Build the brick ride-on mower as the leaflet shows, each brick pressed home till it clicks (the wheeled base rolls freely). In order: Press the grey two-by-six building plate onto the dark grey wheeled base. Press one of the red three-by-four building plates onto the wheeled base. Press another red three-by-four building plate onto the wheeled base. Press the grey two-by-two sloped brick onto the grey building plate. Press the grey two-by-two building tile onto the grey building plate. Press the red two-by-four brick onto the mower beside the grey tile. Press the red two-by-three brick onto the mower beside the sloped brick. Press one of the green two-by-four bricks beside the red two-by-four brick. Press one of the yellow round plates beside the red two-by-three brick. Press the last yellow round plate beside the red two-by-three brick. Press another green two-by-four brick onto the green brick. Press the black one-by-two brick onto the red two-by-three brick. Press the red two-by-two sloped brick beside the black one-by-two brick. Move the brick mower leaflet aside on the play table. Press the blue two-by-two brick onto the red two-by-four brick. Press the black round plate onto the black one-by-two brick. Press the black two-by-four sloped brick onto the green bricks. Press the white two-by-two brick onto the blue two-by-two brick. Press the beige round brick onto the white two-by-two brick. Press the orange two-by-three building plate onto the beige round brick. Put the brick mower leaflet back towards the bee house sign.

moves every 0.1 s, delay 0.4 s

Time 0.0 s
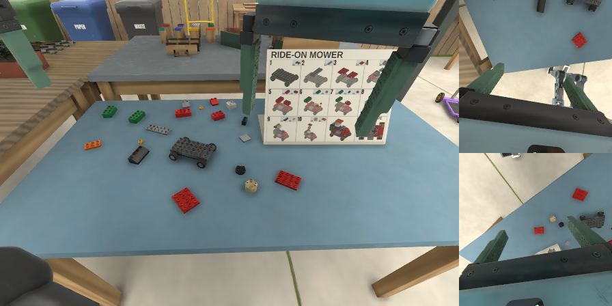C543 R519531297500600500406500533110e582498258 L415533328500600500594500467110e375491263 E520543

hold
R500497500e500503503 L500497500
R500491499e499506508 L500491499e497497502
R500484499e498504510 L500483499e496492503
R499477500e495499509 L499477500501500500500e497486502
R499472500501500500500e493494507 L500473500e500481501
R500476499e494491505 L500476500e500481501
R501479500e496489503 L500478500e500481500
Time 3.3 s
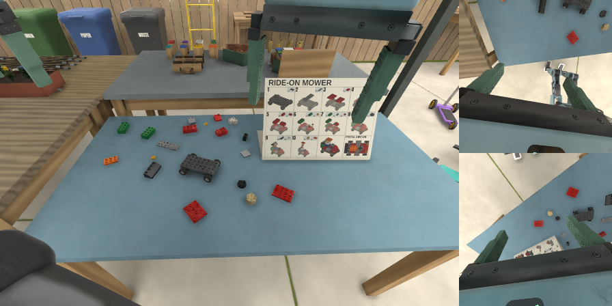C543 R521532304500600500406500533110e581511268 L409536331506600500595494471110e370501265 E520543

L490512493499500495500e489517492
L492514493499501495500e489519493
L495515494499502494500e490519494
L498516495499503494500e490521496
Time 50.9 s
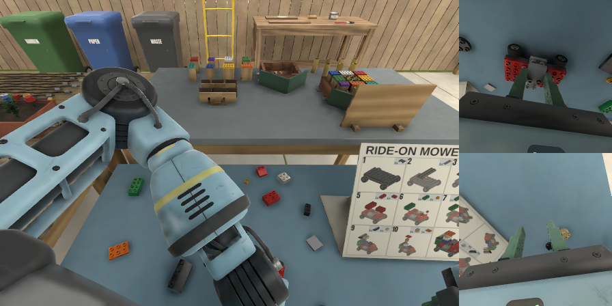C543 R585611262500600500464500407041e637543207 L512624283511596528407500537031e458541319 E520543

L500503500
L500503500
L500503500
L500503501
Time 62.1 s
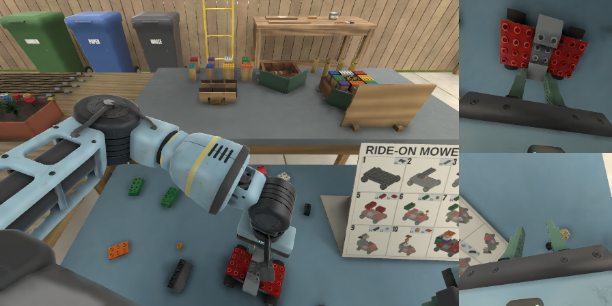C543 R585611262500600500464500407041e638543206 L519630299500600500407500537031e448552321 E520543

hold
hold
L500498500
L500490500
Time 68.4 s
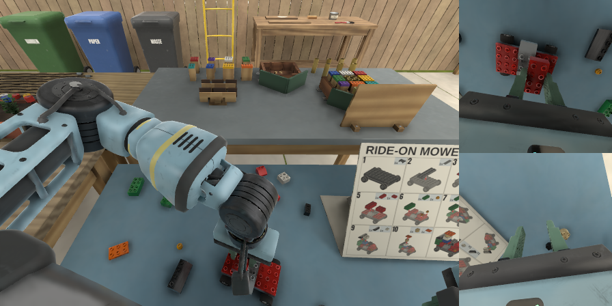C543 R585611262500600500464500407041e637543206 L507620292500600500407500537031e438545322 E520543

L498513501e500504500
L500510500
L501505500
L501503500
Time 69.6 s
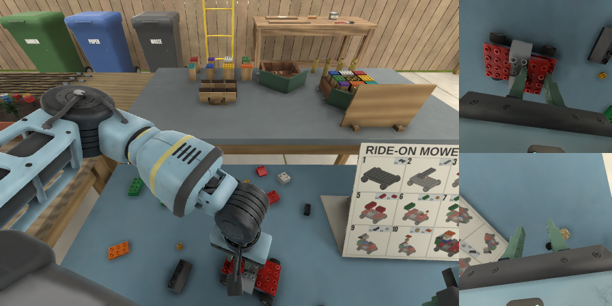C543 R585611262500600500464500407041e637543206 L505627293500600500407500537031e437548322 E520543

L499502498
L500501499
L500503500
L500506500
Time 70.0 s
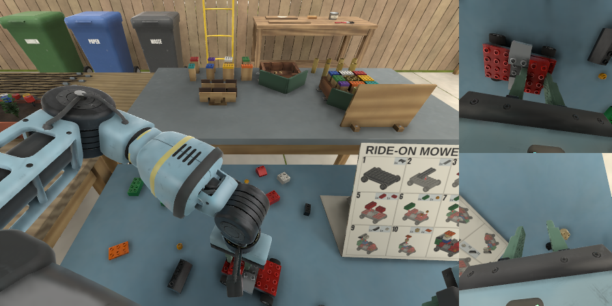C543 R585611262500600500464500407041e637543206 L505627293500600500407500537031e437548322 E520543

L500509501
L499511501
L499512501
L499511501
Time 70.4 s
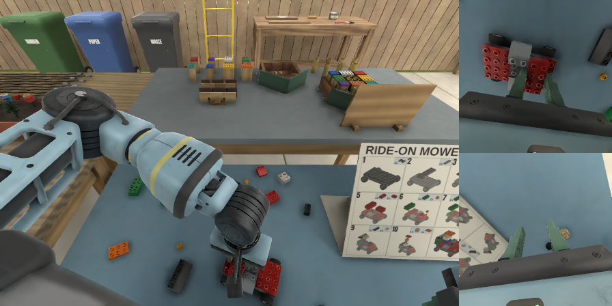C543 R585611263500600500464500407041e638543207 L506627293501600500407501537031e437549322 E520543

L499510501
L498505501
L498502501
L499501501
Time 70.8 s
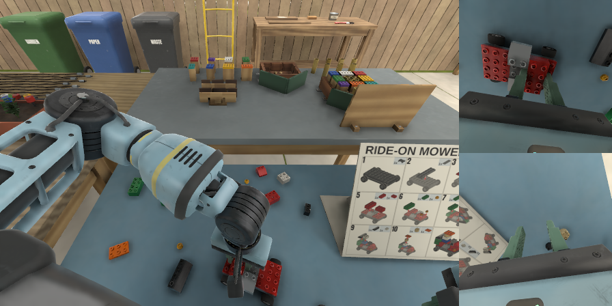C543 R585611263500600500464500407041e638543207 L506628293501600500407500537031e438549322 E520543

hold
hold
L500501500500500501539
hold
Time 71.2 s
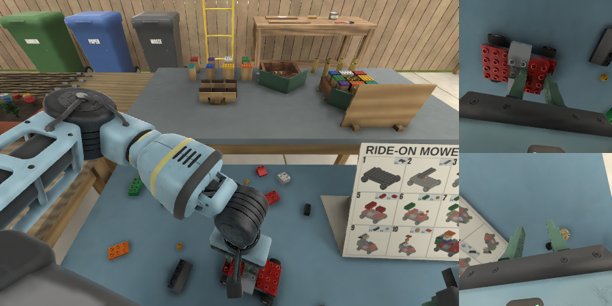C543 R585611262500600500464500407041e638543206 L505628293501600500407500537031e437549322 E520543

hold
hold
hold
hold
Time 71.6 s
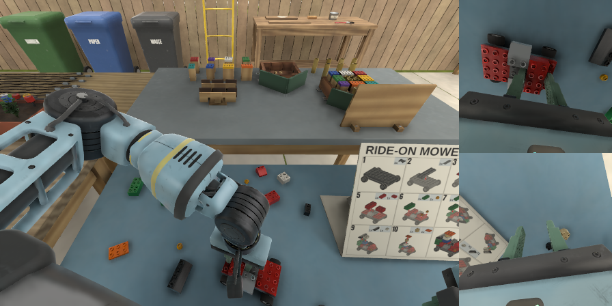C543 R585611262500600500464500407041e637543206 L505628293500600500407500537057e438549321 E520543

L500498501
L500491500
L501484503500498500500
L508477514500493500500
L515477526500487500500
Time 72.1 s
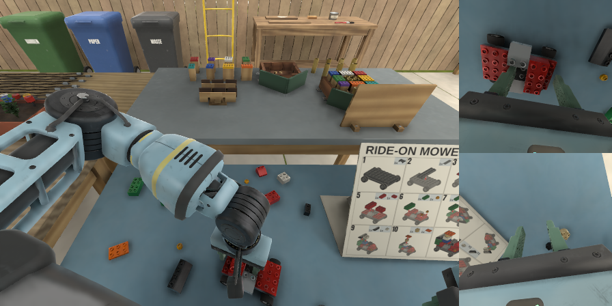C543 R585611262500600500464500407041e638543206 L505628293500600500407500537070e438549322 E520543

L522488540500480500500e508492500
L527500550499475500500e515500499
L530505554500473500500e519506499
L531506554500472499500e524508498
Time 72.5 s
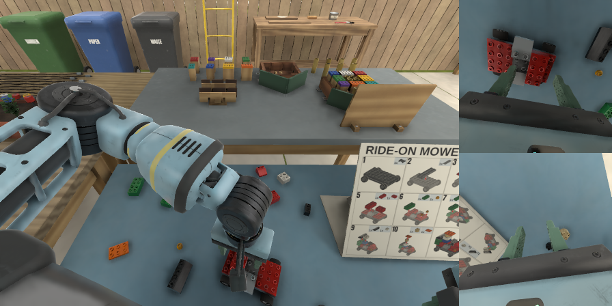C543 R585611262500600500464500407041e638543206 L508620297500600500405500530070e438545322 E520543

L530506553500472500500e528510496
L529505553501473500500e532510493
L527512548501476500500e536513491
L522517541501480500500e534515489
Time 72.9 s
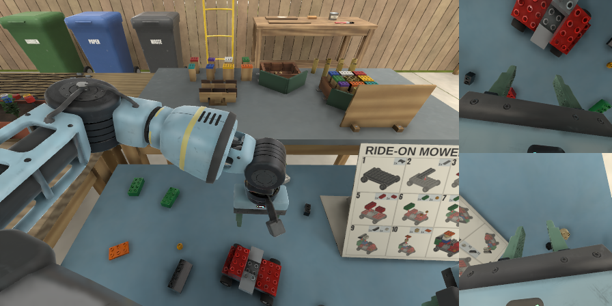C543 R585611262500600500464500407041e637543206 L521620321500600499401500488070e446546321 E520543

L513520523501488500500e522515491
L505516509501495499500e511510496
L500511502
L500504500
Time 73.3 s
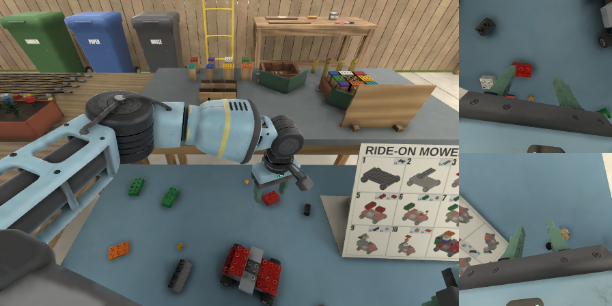C543 R585611262500600500464500407041e637543206 L532625341499600499411499454070e461552317 E520543

hold
hold
L500509499
L500517499
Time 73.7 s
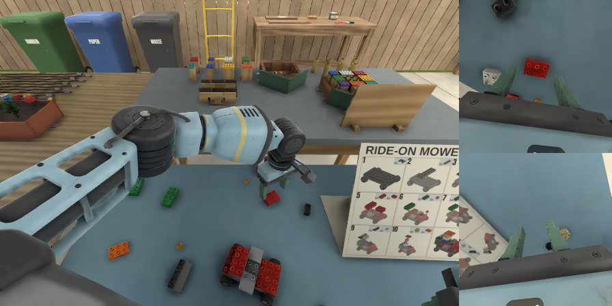C543 R585611262500600500464500407041e638543206 L533629344500600500414500450070e464554316 E520543

L500519499
L500516500
L500510500
L500503500
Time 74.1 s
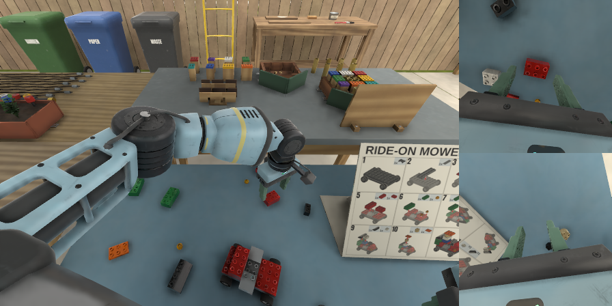C543 R585611262500600500464500407041e638543207 L533632343500600500413500450070e464557316 E520543

hold
hold
L500500500500500500460
L500500500500500500460
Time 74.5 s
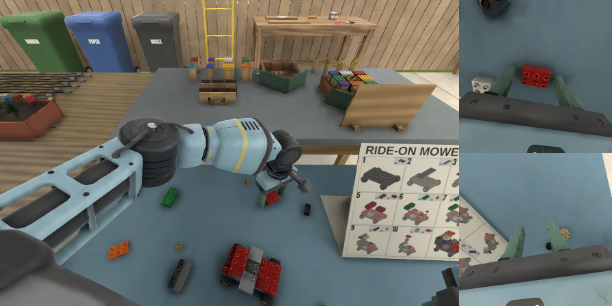C543 R585611262500600500464500407041e638543206 L533638343500600500413500450070e465559315 E520543

L500500500500500500460
L500500500500500500460
L500498500500500500490
L499490499500501500490
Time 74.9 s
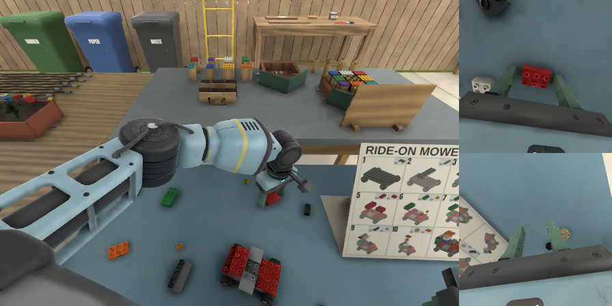C543 R585611262500600500464500407041e638543206 L533638343500600500413500450054e465559315 E520543

L499481494500503500490
L495478478500510500500
L492478460500518500500e480480510
L489479447500524501500e479479508
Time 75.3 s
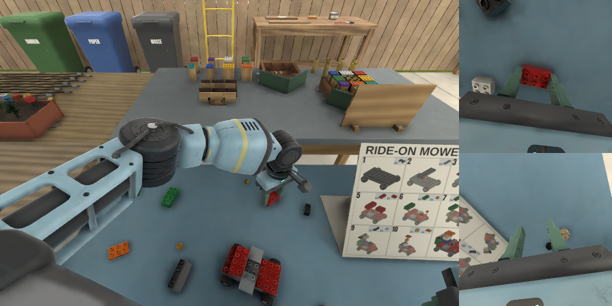C543 R585611262500600500464500407041e637543206 L533637343500600500413500450047e464559315 E520543

L487480438500527501500e482482506
L487481434499529500500e487484504
L486482433499530501500e493486502
L487483435500530501500e500487500
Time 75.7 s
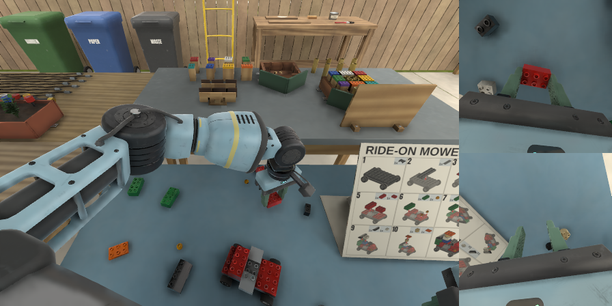C543 R585611262500600500464500407041e638543206 L531627331500600501405501468047e456550319 E520543

L487485437500529500500e505489499
L490496453499521501500
L495509475499511501500
L499512490499505500500
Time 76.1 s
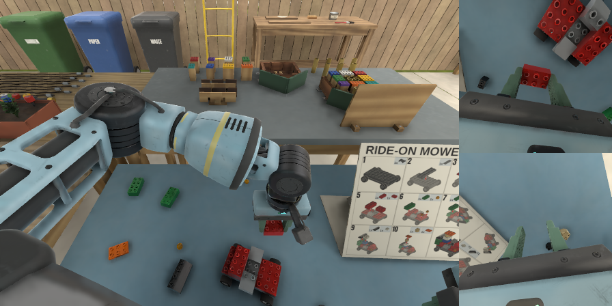C543 R585611262500600500464500407041e638543206 L525618300500600501401500516047e453544320 E520543

hold
hold
hold
L501504500
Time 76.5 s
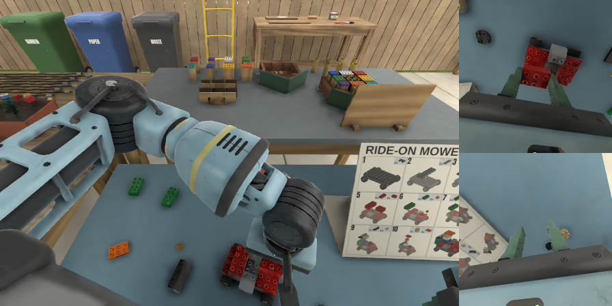C543 R585611262500600500464500407041e637543206 L522619287500600500407500536047e455545320 E520543

L502508500
L501512500
L500513500
L499511500
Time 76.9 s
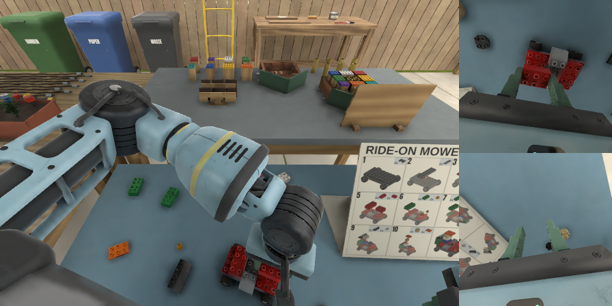C543 R585611262500600500464500407041e638543206 L522620286500600500407500537047e455545320 E520543

L499508500
L500505500
L500503500
L500502499
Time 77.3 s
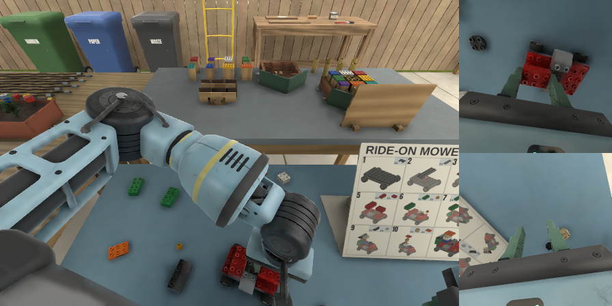C543 R585611262500600500464500407041e637543206 L522625286500600500407500537047e456548319 E520543

L499501498
L499502497
hold
hold
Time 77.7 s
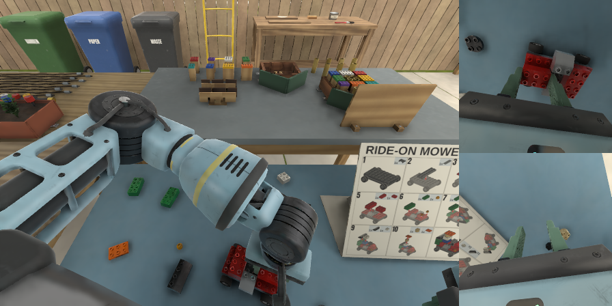C543 R585611262500600500464500407041e638543206 L522627286500600500407500537047e456549319 E520543

L500502500
L500505500
L500508500
L500511501
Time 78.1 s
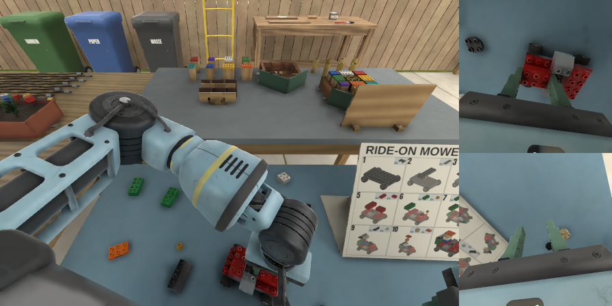C543 R585611262500600500464500407041e637543206 L522627286500600500407500536047e456550319 E520543

L499513501
L499511501
L498510501
L498506501
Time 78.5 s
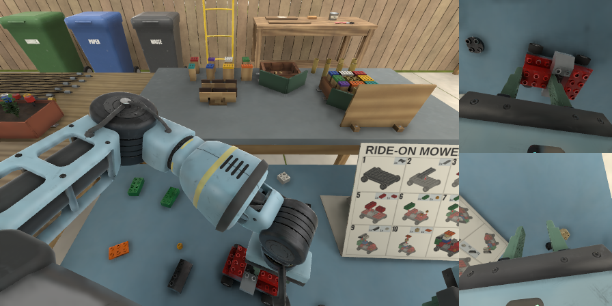C543 R585611263500600500464500407041e638543207 L523628286501600500407501537047e456550319 E520543

L498502501
L499501501
hold
hold
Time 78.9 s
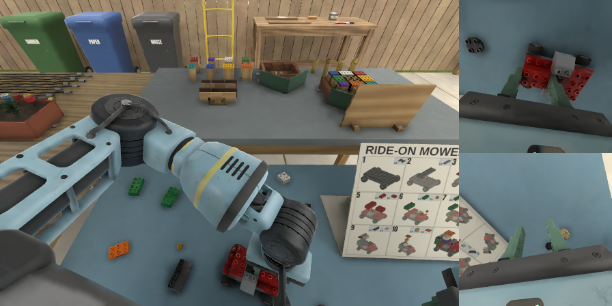C543 R585611262500600500464500407041e638543207 L522628286501600500407501537047e456550319 E520543

hold
L500501500500500501539
hold
hold
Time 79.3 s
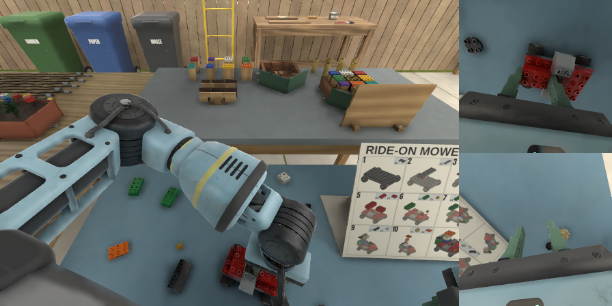C543 R585611262500600500464500407041e638543207 L522628286501600500407500537047e456550319 E520543

hold
hold
hold
L500495500
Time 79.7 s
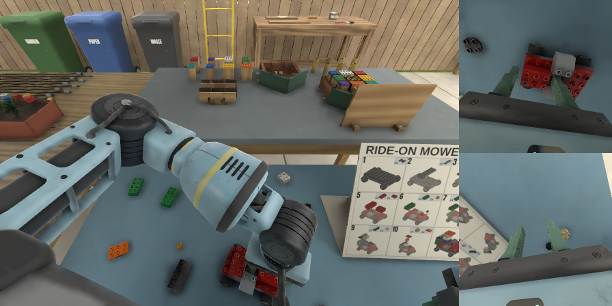C543 R585611262500600500464500407041e637543206 L522628286500600500407500537083e456550319 E520543

L500487500e499489501
L496476503500498500500e492482503
L489465508500494500500e484477504
L476467517500487500500e467479506
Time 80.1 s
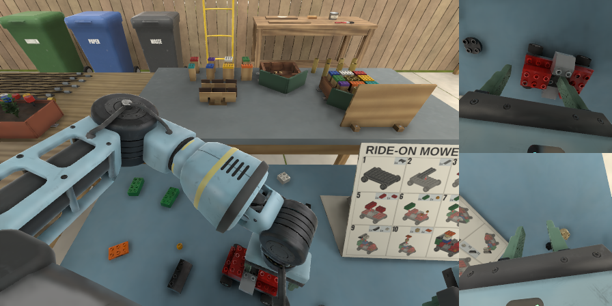C543 R585611262500600500464500407041e637543206 L522627286500600500407500537086e456550319 E520543

L461481527500479500500e451487506
L450495534500473500500e440495503
L447502536500471500500e435499499
L447503537500471500500e437501493
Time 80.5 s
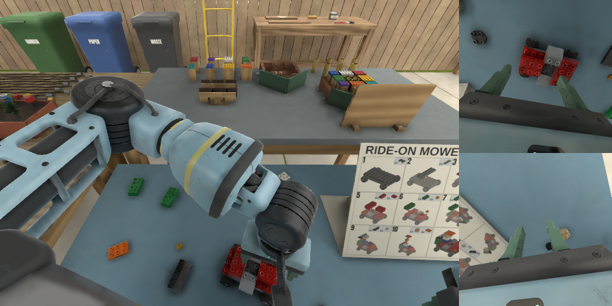C543 R585611262500600500464500407041e637543207 L517615290500600500404500527086e448542321 E520543

L447504537500471500500e438502488
L447503537500471500500e443499484
L447503536499471501500
L448502536500471501500
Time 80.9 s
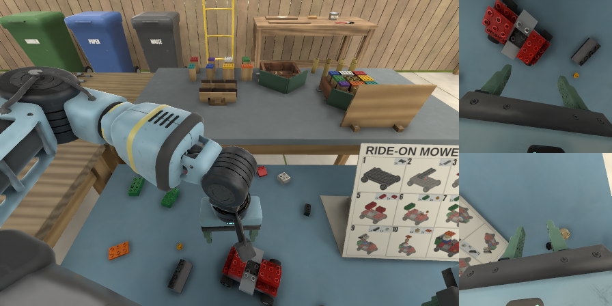C543 R585611263500600500464500407041e638543206 L492614307501600500402501480086e421541320 E520543

L448503537500471500500
L447504537500471500500
L447503537500471500500e468501477
L447503537500471501500e475499480
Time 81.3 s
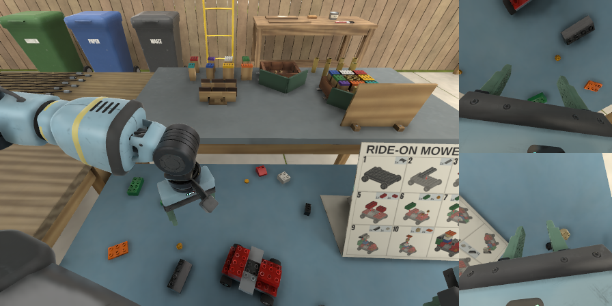C543 R585610262500600500464500407041e637543206 L468615322500600500420500440086e397541312 E520543

L448503537500471501500e479501482
L448504537500471500500e482502484
L448504536501471500500
L455511532501475500500
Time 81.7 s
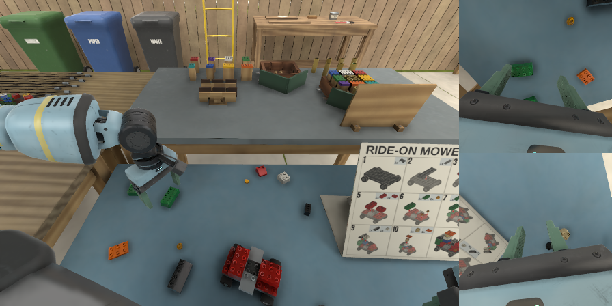C543 R585611262500600500464500407041e638543206 L445617339500600499454500411086e382542302 E520543

L466522524500481501500
L479529515500488501500
L492526507
L499517501
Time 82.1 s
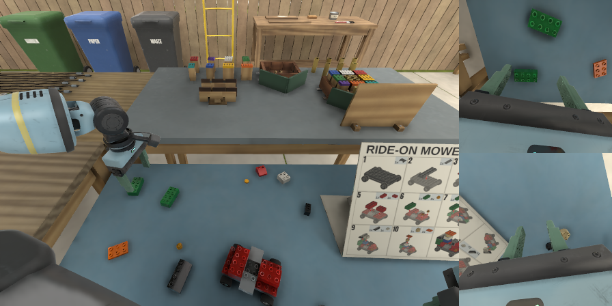C543 R585610262500600500464500407041e638543206 L426619352501600500489500401086e376543296 E520543

hold
L500501500500500500500
hold
hold
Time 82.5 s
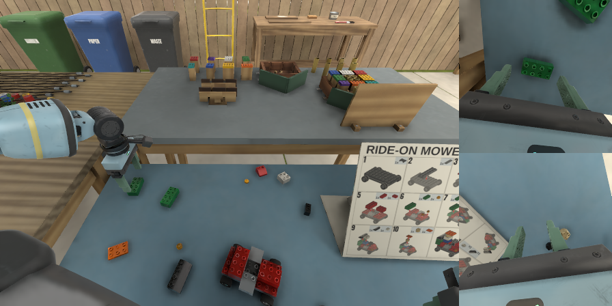C543 R585610262500600500464500407041e637543206 L420630355500600500500500400086e377547297 E520543

L501509499
L501517498
L501519498
L501516499e504502503
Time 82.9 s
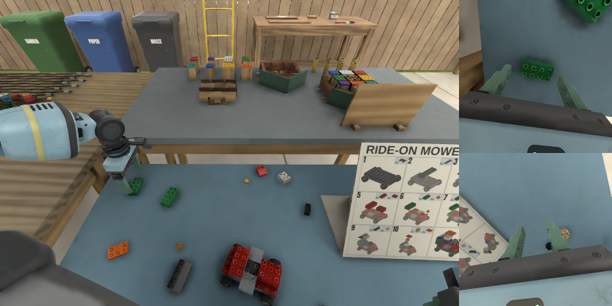C543 R585610262500600500464500407041e637543206 L420630356500600500500500400086e377547298 E520543

L500510499
L500503500
hold
L500500500
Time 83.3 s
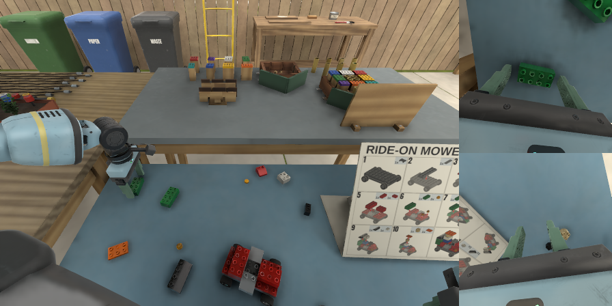C543 R585611262500600500464500407041e638543206 L421637355500600500499500400086e379549299 E520543

L500500500500500500460
L500500500500500500460
L500500500500500500460
L500500500500500500460
L500499500500500500490
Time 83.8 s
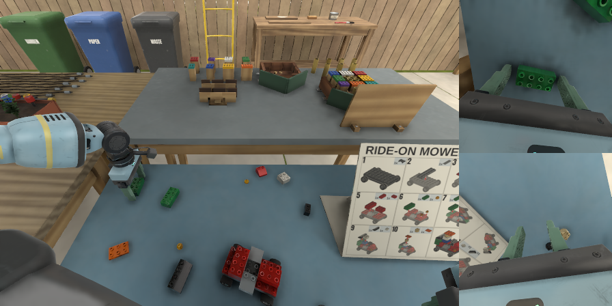C543 R585611262500600500464500407041e637543207 L421638355500600500500500400079e379549299 E520543

L501491500500500500490
L504483497500500500490
L519479485500502500500
L535481472500505500500
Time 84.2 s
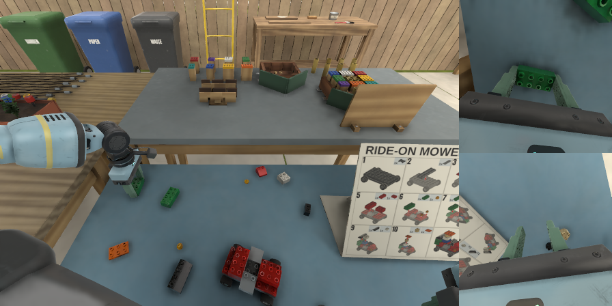C543 R585611262500600500464500407041e637543207 L421638355500600500499500400063e379549299 E520543

L546484464500507500500e504493504
L551487461500507500500
L552489460499507500500
L551490459499507500500
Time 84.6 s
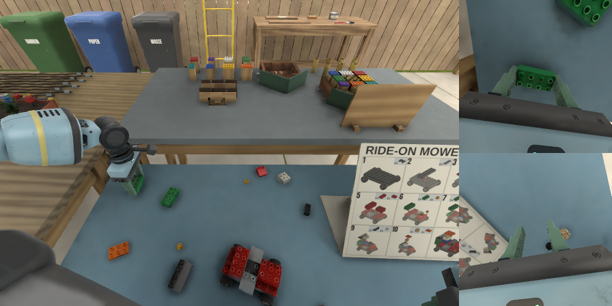C543 R585611262500600500464500407041e638543206 L426631351500600500497500400063e378547298 E520543

L551490459500507500500e526497520
L552490460500507500500e532496523
L552489460499507500500e537496524
L551489460499507499500e543497523
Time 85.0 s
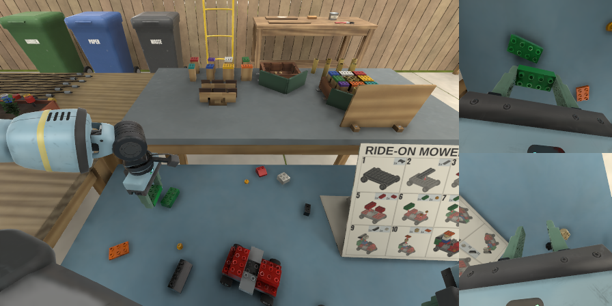C543 R585611263500600500464500407041e638543207 L448626334500600500487500401063e384546303 E520543

L551489460500507499500e548497522
L551490460500507500500e554498521
L550491461499507500500e558499517
L544495466499506500500e553500512
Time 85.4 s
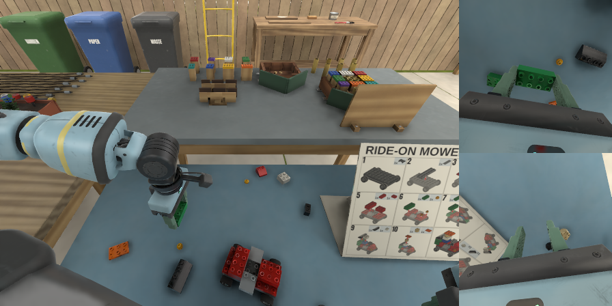C543 R585611262500600500464500407041e637543207 L471621316500600500476500403063e400544313 E520543

L529505478500504500500
L513513490500502499500
L503510497
L500504500
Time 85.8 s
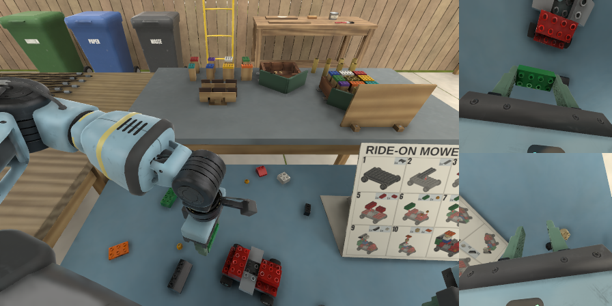C543 R585611262500600500464500407041e637543207 L495617298500600500466500406063e424543321 E520543

hold
hold
L500504501
L499508502
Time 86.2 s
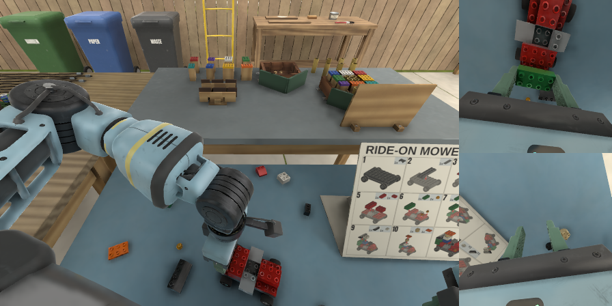C543 R585611262500600500464500407041e638543206 L499620295500600500464500407063e428546321 E520543

L499512501
L500513500
L501510500
L501506500
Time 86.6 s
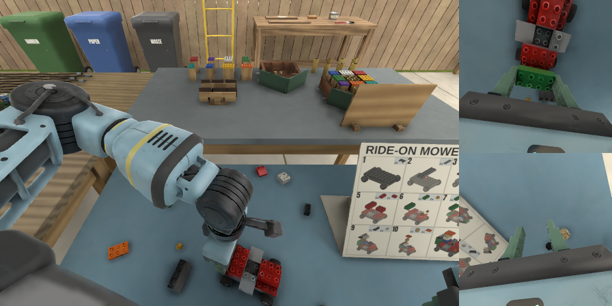C543 R585611262500600500464500407041e637543206 L499621295500600500464500407063e428547321 E520543

L501503500
L501502499
L501502499
L500502500
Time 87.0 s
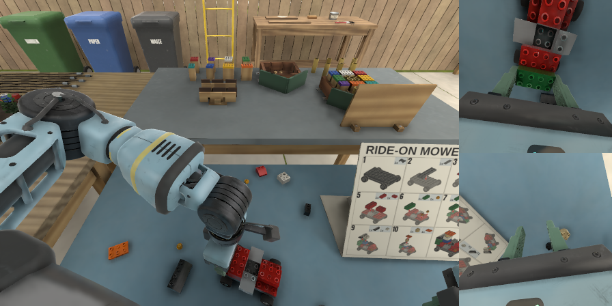C543 R585611262500600500464500407041e637543206 L499626295500600500464500407063e429549321 E520543

L500502500
hold
L501501501
hold
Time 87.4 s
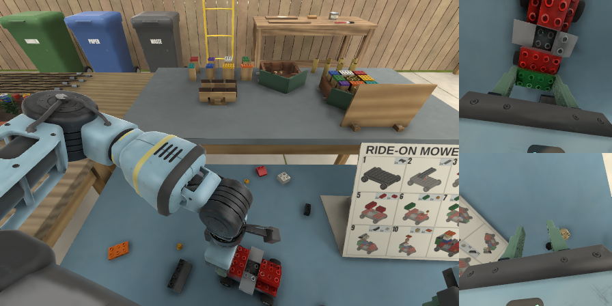C543 R585611262500600500464500407041e637543206 L499627295500600500464500407063e429550321 E520543

L501501502
hold
hold
hold
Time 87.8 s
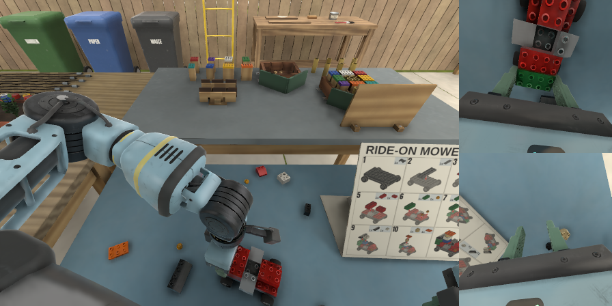C543 R585611262500600500464500407041e638543206 L499628295500600500464500407063e429550321 E520543

L500504501
L499508500
L499509500
L499509500500500501500
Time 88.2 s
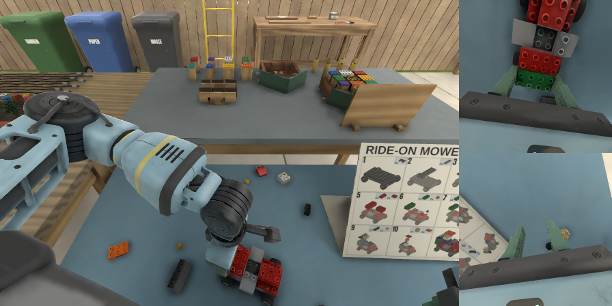C543 R585611262500600500464500407041e638543206 L499628296500600500464500407063e429550321 E520543

hold
hold
L498505501
L498501501
